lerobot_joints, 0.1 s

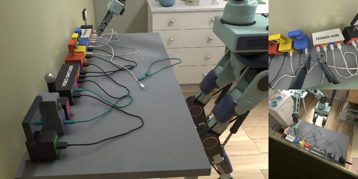R joints 51 49 37 98 -27 12 -14, 660 -198 901, 57 7 -82, 11 -99 -1, 22. Torso joints 359. Base. Camera 516 1093 1313, -2 -86 -51, -100 3 -2
{"j1.pos": 51.3, "j2.pos": 48.8, "j3.pos": 36.6, "j4.pos": 97.8, "j5.pos": -26.8, "j6.pos": 11.5, "j7.pos": -13.5, "grip.pos": 16, "t1.pos": 359.3, "forward.pos": 0.0, "left.pos": 0.0, "turn_left.pos": 0.0}

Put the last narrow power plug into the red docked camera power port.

{"j1.pos": 56.5, "j2.pos": 50.3, "j3.pos": 44.2, "j4.pos": 100.8, "j5.pos": -29.0, "j6.pos": 14.6, "j7.pos": -21.1, "grip.pos": 16, "t1.pos": 359.2, "forward.pos": 0.1, "left.pos": 0.0, "turn_left.pos": 0.0}
